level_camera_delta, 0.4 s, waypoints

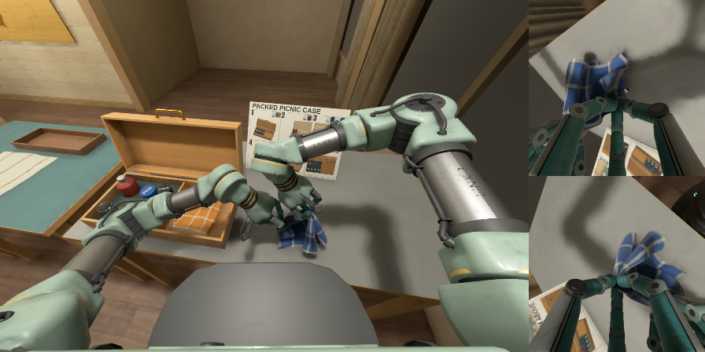R 132 455 298, 50 87 4, -86 50 -6, 3, tips 0 -10 145, 8 5 144, -8 5 145. L 48 509 291, 58 81 5, -81 59 -6, 2, tips 0 10 145, 8 -4 144, -8 -4 144. Base. Head 0 46. Camera 1392, 0 72 69, 100 0 0

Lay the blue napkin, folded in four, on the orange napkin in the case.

R500558544499491520497t500505498i494496497m508496496 L493542534499491521498t500495498i493503497m507504496 B500500500
